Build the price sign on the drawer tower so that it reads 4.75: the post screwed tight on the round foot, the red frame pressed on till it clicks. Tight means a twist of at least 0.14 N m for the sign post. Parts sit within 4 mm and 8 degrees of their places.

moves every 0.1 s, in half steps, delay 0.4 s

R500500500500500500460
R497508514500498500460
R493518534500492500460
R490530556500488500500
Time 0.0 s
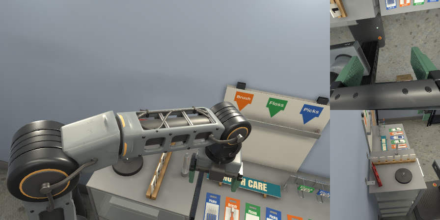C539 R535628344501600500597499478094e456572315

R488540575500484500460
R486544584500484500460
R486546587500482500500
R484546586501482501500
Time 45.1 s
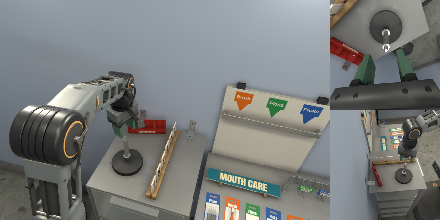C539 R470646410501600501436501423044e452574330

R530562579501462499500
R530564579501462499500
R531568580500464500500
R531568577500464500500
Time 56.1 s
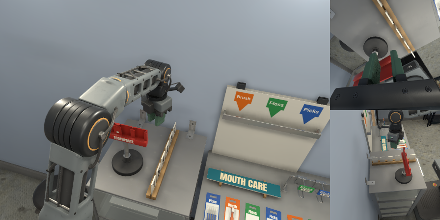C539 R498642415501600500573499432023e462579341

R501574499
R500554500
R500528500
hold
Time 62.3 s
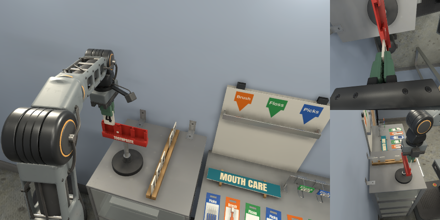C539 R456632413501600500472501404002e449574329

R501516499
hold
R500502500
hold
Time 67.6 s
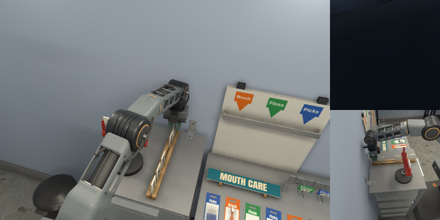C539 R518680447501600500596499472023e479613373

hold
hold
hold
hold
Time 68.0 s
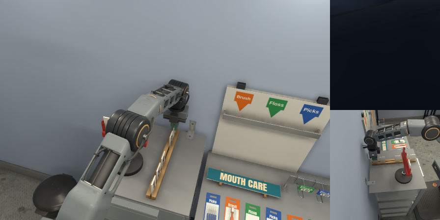C539 R518680447501600500596499472003e479613373

R500464500
R500428500
R497404497500502500500
R489402491500510500500
R468412475500530500500
R448424456500550500500
R434434444500564500500
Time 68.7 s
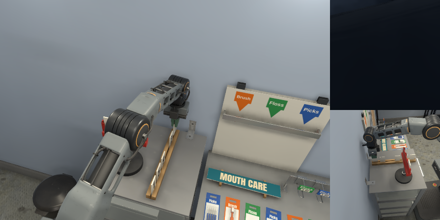C539 R518675447501600500596499472002e479611372

R431440441500568500500
R430442440500570500500
R429442438499570501500
R429442438499570501500
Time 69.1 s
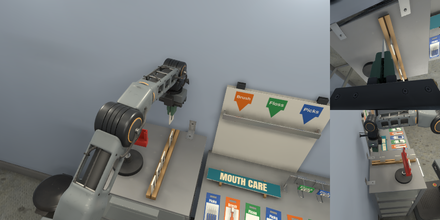C539 R511653442501600501588499452002e474599365

R427442439500570500500
R427444439500572500500
R430450440499570501500
R440462447500560503500
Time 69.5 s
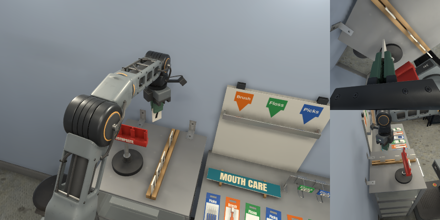C539 R496640429502600501553500415002e463584350

R448474456500552500500
R462492468500538500500
R475508479499524501500
R489510491499512501500
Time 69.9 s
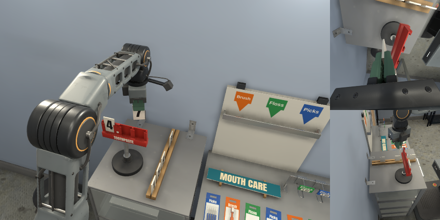C539 R481629416502600501503501400002e455576335

hold
hold
R500500500
hold
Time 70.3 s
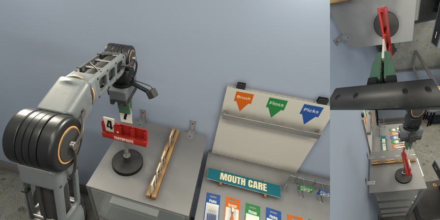C539 R472626408501600501476501403002e451573326

R501506499
R501512499
R501512499
R500510500
R501510501
R500510503
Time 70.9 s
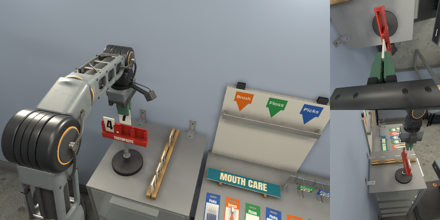C539 R471627408501600500472501404002e451573326

R500512503
R500514500
R500510500
hold
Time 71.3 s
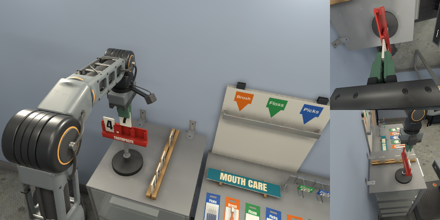C539 R472630408501600500472501404002e451573326

hold
R500514500
R501528499
R500534500
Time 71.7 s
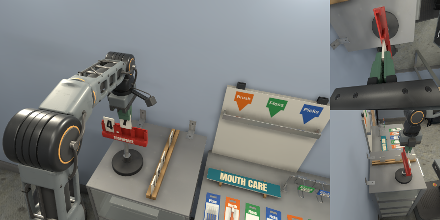C539 R472632408501600500472500404002e451573327

R500534500
R500526500
R500516500
R500506500
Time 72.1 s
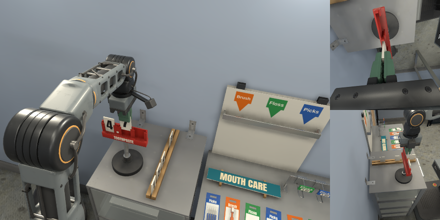C539 R472635408501600500472500404002e451573327

hold
hold
R500500500500500500513
hold
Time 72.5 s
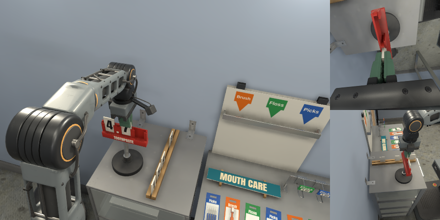C539 R472641408501600500472501404002e452574328

hold
hold
hold
hold
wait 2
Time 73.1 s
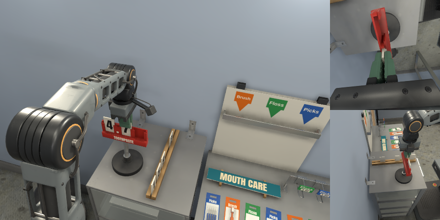C539 R472641408501600500472501404009e452574328

hold
R500468500500500500508
R501438499
R509426495501490501500
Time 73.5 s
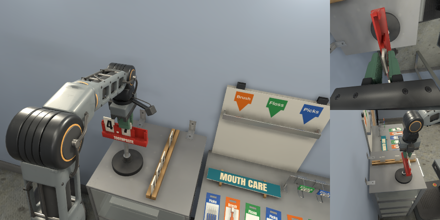C539 R472641408501600500472501404015e452574328

R517438492501476501500
R530466485501456501500
R540494479501442501500
R545514475500436503500
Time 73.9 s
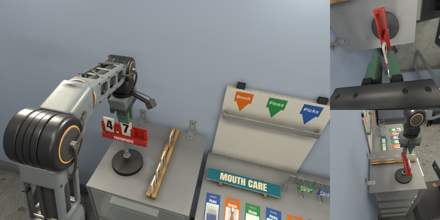C539 R472633408501600500473501404016e451573327

R546526476501432504500
R546534476503432503500
R546538473504434502500
R545542475504434502500
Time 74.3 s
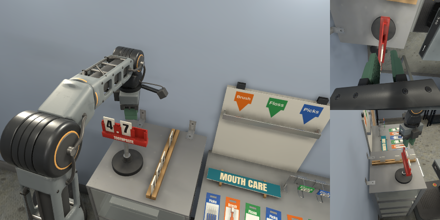C539 R479627404499600502508502400023e452573324

R545548475504432502500
R545554475503434500500
R545560475503436500500
R542574477504440502500
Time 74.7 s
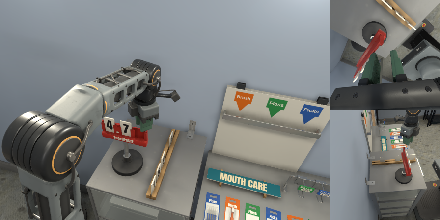C539 R489634399496600503555504416023e453573323

R535588481504448502500
R522594488503466500500
R510592493500484500500
R502574496
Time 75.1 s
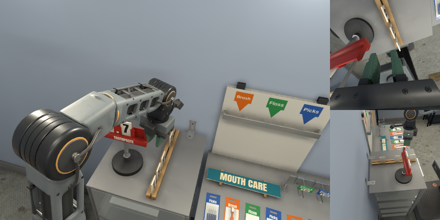C539 R499647393494600503588506452023e456573324

R499552499
R499528499
R500510500
hold
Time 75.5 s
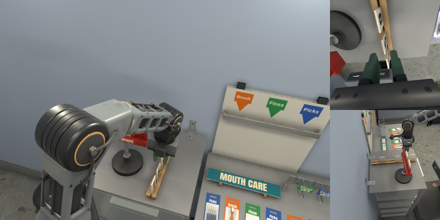C539 R503667391493600502596508472023e462575330

hold
R496516501
R492534500
R494538500
R497530500
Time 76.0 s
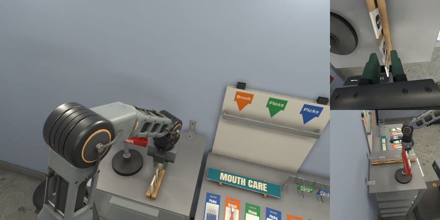C539 R503672391493600503596507472023e464576333

R500516500
hold
hold
R500500500500500500476
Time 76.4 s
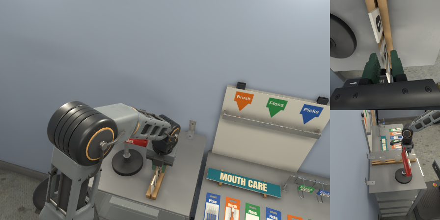C539 R502678391493600503596507472023e465577335

R500500500
hold
hold
hold
hold
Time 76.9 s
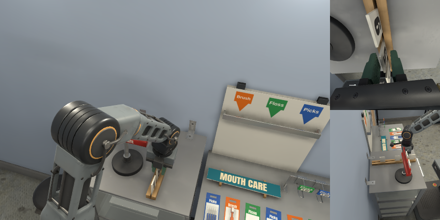C539 R502680391493600503596507472023e466578336

hold
hold
R500466500
R500430500
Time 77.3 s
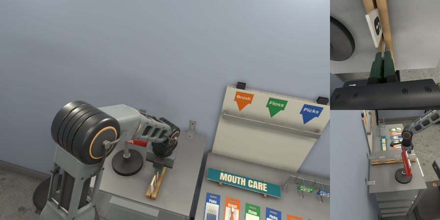C539 R501680391493600503596507472003e466578336

R499404501500502500500
R497396503500508500500
R491392508497526500500
R483394514497544500500
R477402519497556500500
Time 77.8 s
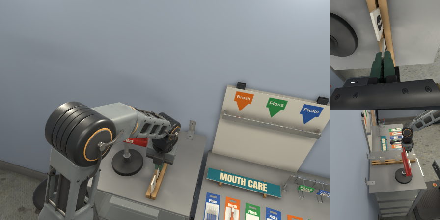C539 R502675391493600503596507472002e463576333

R474410522497564500500
R472422523497570500500
R471434522497570500500
R472448520497568500500
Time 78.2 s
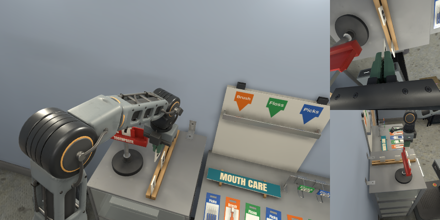C539 R500652392494600503591507459002e457573325

R474458522496570498500
R474472522496570498500
R472482520496568498500
R474492519496566498500
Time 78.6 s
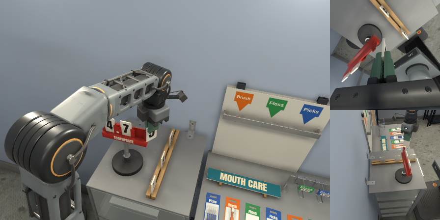C539 R493632397496600504556505418002e454573322

R477500516497558497500
R483506514499544499500
R488512508499530499500
R496510504500516500500
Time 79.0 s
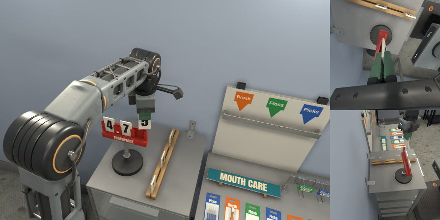C539 R488625401499600503515503401002e453573323

R499504501
hold
hold
R499506499
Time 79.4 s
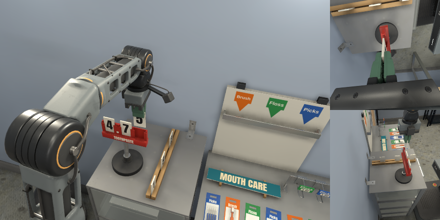C539 R484626404501600501474501403002e453573325

R499512499
R499514499
R499512501
R500508503
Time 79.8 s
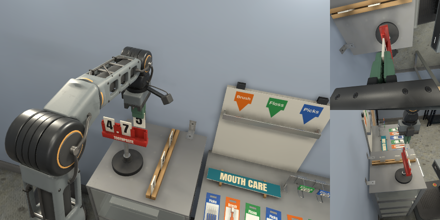C539 R483627404501600501472501404002e453573325

R503508503
R503512500
R500514500
R500510500
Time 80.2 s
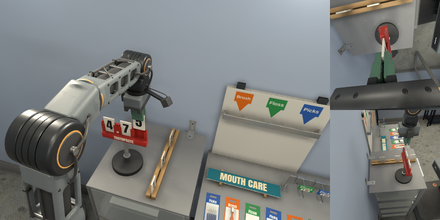C539 R483629404501600501472501404002e453573325

hold
hold
hold
R500514500
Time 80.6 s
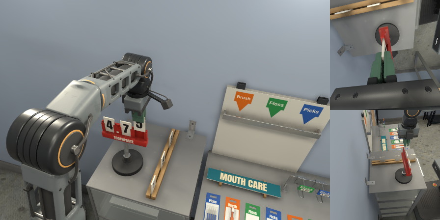C539 R483631404501600501472501404002e453573326

R500528500
R500536500
R500534500
R500526500
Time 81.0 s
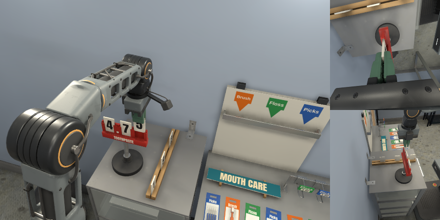C539 R483632405501600501472501404002e453573326

R500516500
R500506500
R500502500
hold
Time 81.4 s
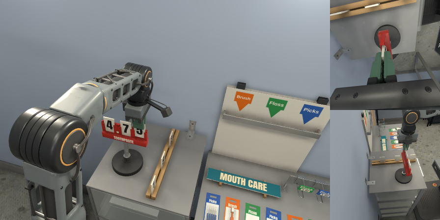C539 R483640405501600501472501404002e454573327

hold
R500502500499500499513
hold
R500502500500500500500
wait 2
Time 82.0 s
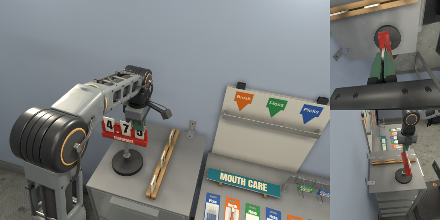C539 R484641405501600501472501404002e454574327

hold
hold
hold
hold
